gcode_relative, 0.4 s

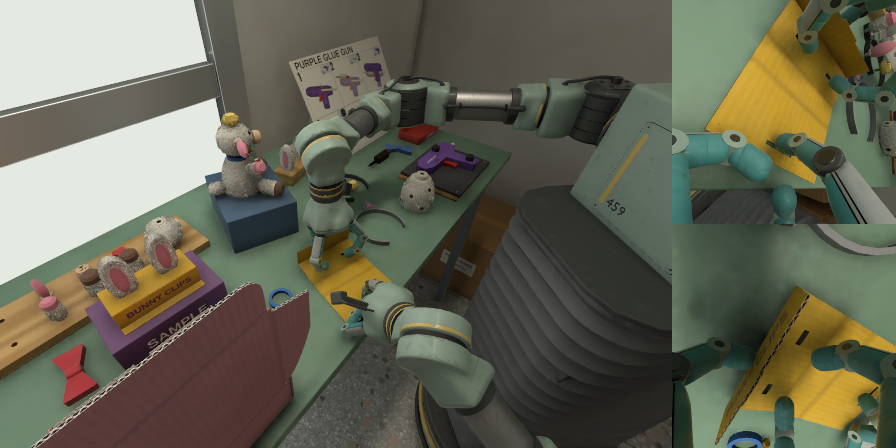R 559 -142 16, -6 10 -99, -49 86 12, 51, tips 0 -34 135, 29 17 134, -29 17 134. L 504 -39 12, 13 -76 -63, 10 -62 77, 10, tips 0 0 146, 17 -10 108, -17 -10 108. Base. Camera 617 318 516, -11 -74 -66, -99 12 2

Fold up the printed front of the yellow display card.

T1 G91 G1 X-5.0 Y9.1 Z20.0 A0.0 B0.0 C0.0 S54.8
T1 M100 (thumb) 0.0 -0.9 0.9
T1 M100 (index) 1.6 0.9 1.8
T1 M100 (middle) -2.1 0.9 1.8
T2 G91 G1 X0.0 Y0.0 Z0.0 A0.0 B0.0 C0.0 S14.2
